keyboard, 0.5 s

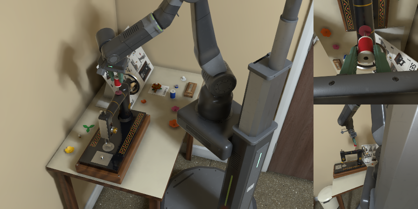R -168 890 1156, 7 97 24, -95 -1 30, 28. Base. Camera 1231, 0 67 74, 100 0 0

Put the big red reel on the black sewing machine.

> f36 x5
